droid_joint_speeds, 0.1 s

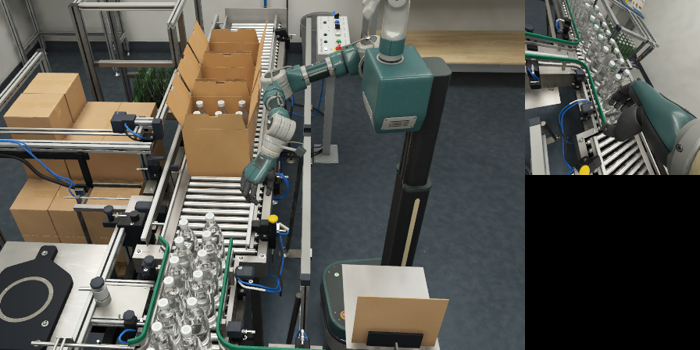R joints 72 4 -82 97 44 -74 55, 473 232 336, -2 4 -100, 79 62 1, 39, tips 15 20 124, 21 74 125, 4 74 125, -13 74 121, -27 76 110. Torso joints 834. Base. Camera 522 1422 1436, -3 -76 -65, -100 7 -3

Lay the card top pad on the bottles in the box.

[0.19, -0.65, -0.44, -0.81, 0.12, 0.37, 0.19, 0.59, 0.000, 0.000, 0.000, 0.000, 0.000, 0.000, 0.000, 0.000, 0.000, 0.000, 0.000, 0.000, 0.000, 0.000, 0.000, 0.001, 0.000, 0.000, 0.00]
